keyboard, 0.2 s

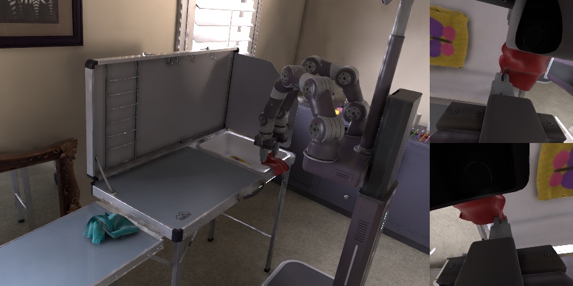R 394 756 1815, 0 100 -2, -81 1 59, 2. L 326 757 1727, 9 99 11, 81 -1 -58, 3. Base. Camera 1580, 4 37 93, 99 -11 0

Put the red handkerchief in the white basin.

R> a10 f19 w7 x2 L> a10 f19 w7 x1
